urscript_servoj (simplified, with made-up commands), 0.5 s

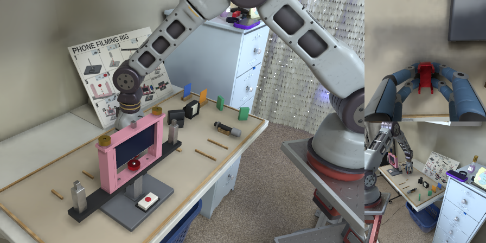R joints 23 47 93 0 40 -61, 837 -242 845, 0 0 -100, 79 61 0, 17, tips 18 -15 146, 18 17 146, -18 16 146, -18 -16 146. Torso joints 420. Base. Camera 940 519 1429, -28 -80 -52, -96 28 7
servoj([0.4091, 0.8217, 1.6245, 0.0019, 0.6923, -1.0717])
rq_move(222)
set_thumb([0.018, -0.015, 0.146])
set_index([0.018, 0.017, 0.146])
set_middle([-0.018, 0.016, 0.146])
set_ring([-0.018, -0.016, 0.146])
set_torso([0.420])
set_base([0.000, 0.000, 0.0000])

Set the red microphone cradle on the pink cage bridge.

servoj([0.4066, 0.7982, 1.6256, 0.0019, 0.7146, -1.0693])
rq_move(253)
set_thumb([0.018, 0.006, 0.136])
set_index([0.018, -0.015, 0.130])
set_middle([-0.018, -0.015, 0.130])
set_ring([-0.018, 0.013, 0.131])
set_base([0.000, 0.000, -0.0002])
